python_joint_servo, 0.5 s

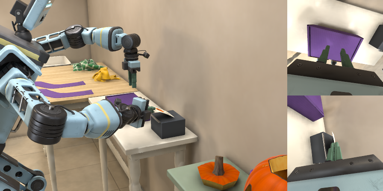R joints 71 77 -58 112 26 1 -33, 584 -316 120, 81 55 -20, 24 -1 97, 0. L joints 137 -6 -109 49 116 -85 50, 605 -36 156, 0 0 -100, -3 -100 0, 36. Torso joints 344. Base. Camera 88 -1473 584, 35 88 -30, 93 -38 -2
right.servo_j([1.248, 1.351, -1.008, 1.960, 0.448, 0.012, -0.582])
right.gripper.move(0.000)
left.servo_j([2.398, -0.107, -1.904, 0.862, 2.017, -1.489, 0.872])
left.gripper.move(0.036)
torso.move(0.344)
base.move(0.000, 0.000, 0.000)

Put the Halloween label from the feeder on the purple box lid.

right.servo_j([1.482, 1.391, -1.208, 1.984, 0.471, 0.000, -0.539])
